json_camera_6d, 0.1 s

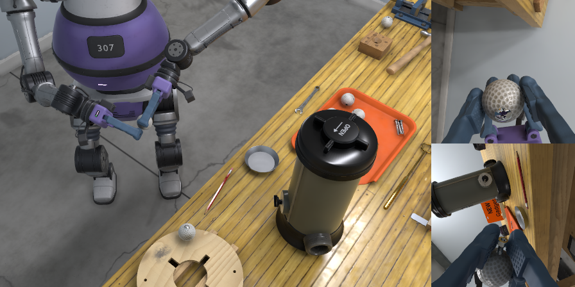R -215 -28 1242, 90 43 -4, -1 12 99, 10. L -192 -59 1246, -43 89 -12, 12 -8 -99, 38. Camera 1059, 2 -65 -76
{"right": {"position": [-0.215, -0.028, 1.242], "rotation": [-0.429, 0.896, -0.114, -0.011, 0.120, 0.993], "gripper": 0.010}, "left": {"position": [-0.192, -0.059, 1.246], "rotation": [0.894, 0.442, 0.068, 0.115, -0.082, -0.990], "gripper": 0.038}}

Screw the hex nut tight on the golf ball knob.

{"right": {"position": [-0.216, -0.028, 1.242], "rotation": [-0.429, 0.896, -0.115, -0.019, 0.119, 0.993], "gripper": 0.000}, "left": {"position": [-0.192, -0.060, 1.247], "rotation": [0.904, 0.426, -0.030, 0.025, -0.123, -0.992], "gripper": 0.000}}
